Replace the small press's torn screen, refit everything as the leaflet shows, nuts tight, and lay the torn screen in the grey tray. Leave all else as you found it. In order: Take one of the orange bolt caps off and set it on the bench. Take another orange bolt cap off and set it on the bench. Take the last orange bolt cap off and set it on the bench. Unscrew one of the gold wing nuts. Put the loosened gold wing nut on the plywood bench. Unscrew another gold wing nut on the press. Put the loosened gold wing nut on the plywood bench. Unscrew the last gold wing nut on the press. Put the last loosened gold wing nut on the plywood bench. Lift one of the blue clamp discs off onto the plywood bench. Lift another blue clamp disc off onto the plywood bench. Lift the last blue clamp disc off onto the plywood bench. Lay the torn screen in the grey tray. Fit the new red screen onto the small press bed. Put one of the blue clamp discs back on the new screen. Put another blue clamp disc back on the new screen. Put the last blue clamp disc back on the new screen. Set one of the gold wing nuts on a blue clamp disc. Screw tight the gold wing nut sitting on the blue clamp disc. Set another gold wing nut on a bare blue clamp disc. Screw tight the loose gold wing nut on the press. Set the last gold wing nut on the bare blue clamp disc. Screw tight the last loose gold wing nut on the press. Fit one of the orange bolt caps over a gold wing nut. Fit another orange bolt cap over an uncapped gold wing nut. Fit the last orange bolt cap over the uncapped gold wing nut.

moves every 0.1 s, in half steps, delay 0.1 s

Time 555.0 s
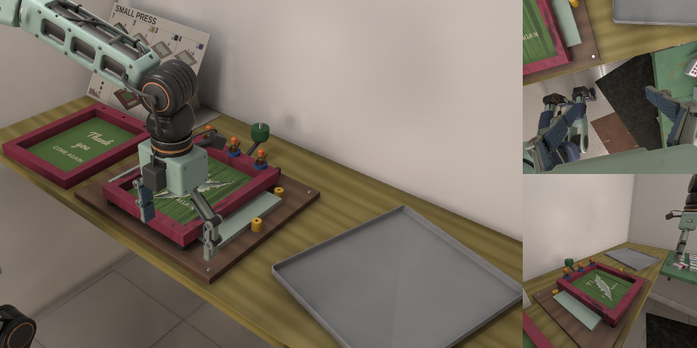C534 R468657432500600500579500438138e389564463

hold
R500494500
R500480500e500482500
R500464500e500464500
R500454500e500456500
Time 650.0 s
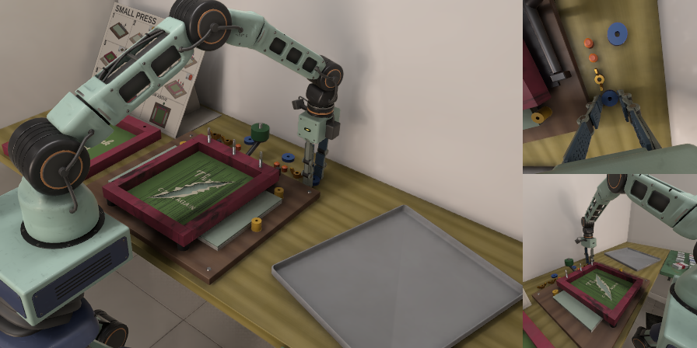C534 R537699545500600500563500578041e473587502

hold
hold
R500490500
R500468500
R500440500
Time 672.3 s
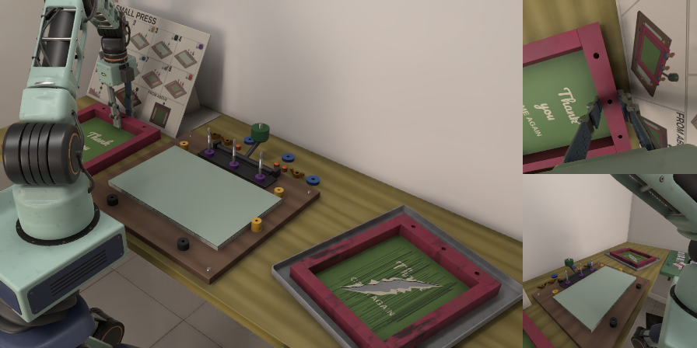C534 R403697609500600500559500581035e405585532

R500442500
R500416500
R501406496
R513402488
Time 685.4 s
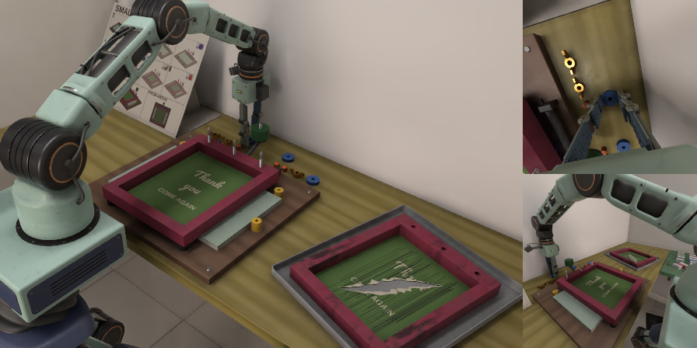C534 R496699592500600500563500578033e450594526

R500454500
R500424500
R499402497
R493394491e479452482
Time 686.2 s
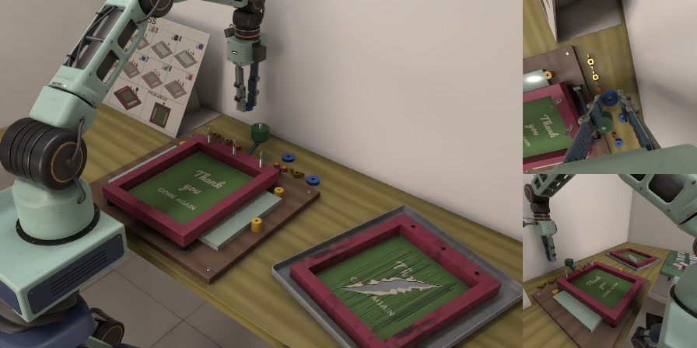C534 R491669588501600501563499578033e443576517

R428494428
R446500444
R464500464
R483502483
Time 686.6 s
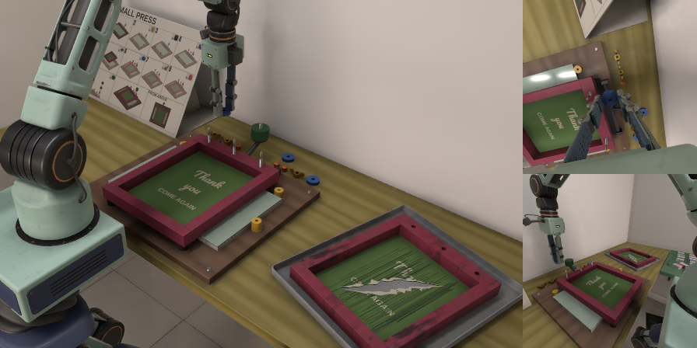C534 R477667573501600501563499578033e433560505

hold
hold
hold
hold
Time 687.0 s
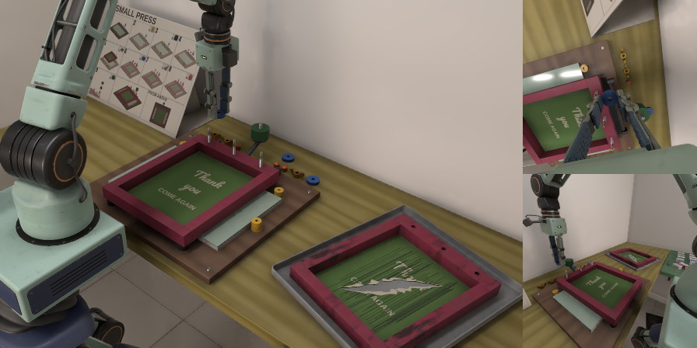C534 R475667571500600500563500578033e432559504

hold
hold
R487500483
R474502467
R470508464
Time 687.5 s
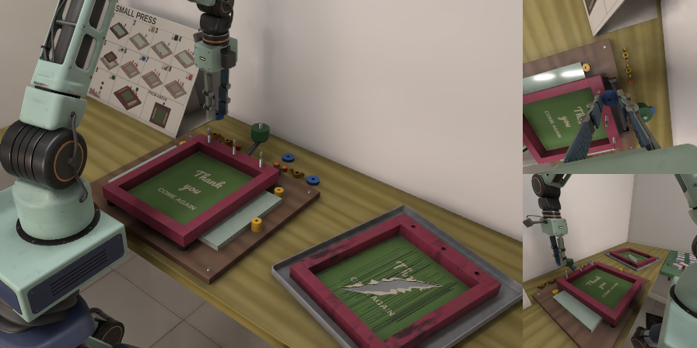C534 R473667569500600500563500578033e432558503

R475516470
R485518482
R496516494
R500520500
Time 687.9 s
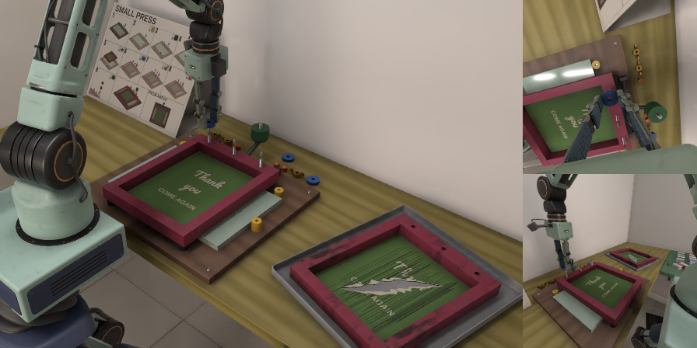C534 R469670563501600500563499578033e429554499

R500522500
R500514500
hold
hold
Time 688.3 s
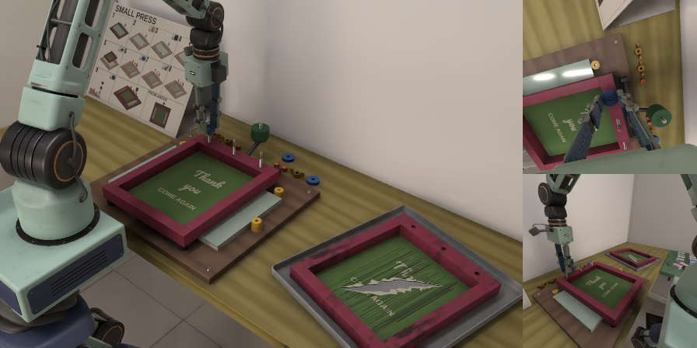C534 R469674563500600500563500578033e430556501

hold
R500512500
R500524500
R500534500
R500536500
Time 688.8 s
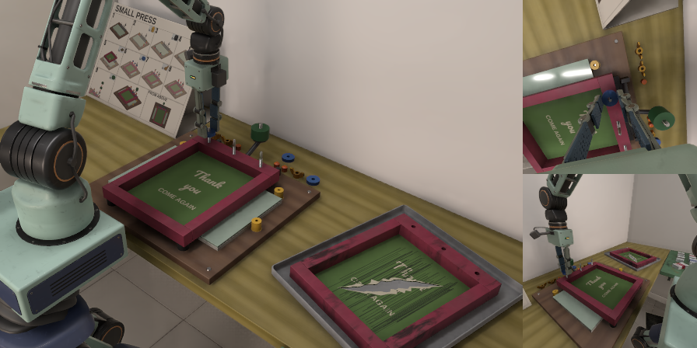C534 R469677563500600500563500578033e431557502

R500526500
R500516500
hold
hold
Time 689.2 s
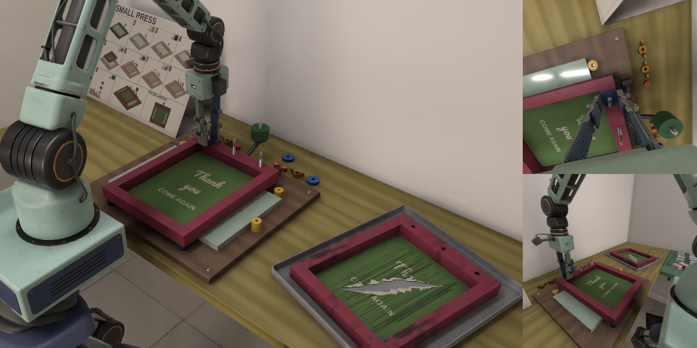C534 R469682563500600500563500578033e432559504

R500500500500500500514
hold
hold
hold
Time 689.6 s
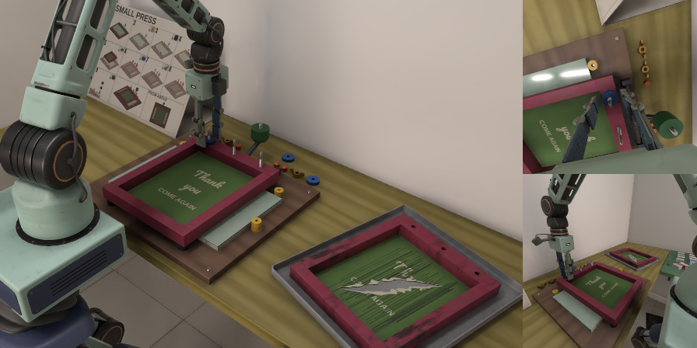C534 R469682563500600500563500578048e432559504

R500498500
R500484500
R500466500
R500446500
